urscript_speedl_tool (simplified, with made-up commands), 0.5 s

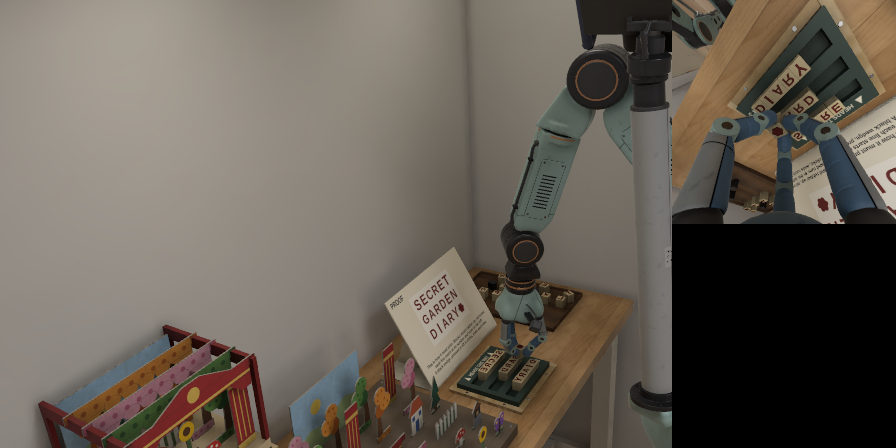R 291 877 1316, -3 100 5, -92 -5 39, 13, tips 0 -18 147, 5 3 146, -16 10 146. Base. Camera 943, -4 39 92, 99 10 0

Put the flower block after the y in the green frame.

speedl(in_tool([0.151, -0.005, 0.007, -0.03, 0.02, -0.51]), a=5)
rq_move(255)
set_thumb([0.000, 0.000, 0.000])
set_index([0.000, 0.000, 0.000])
set_middle([0.002, 0.000, -0.002])
set_base([0.000, 0.000, 0.000])
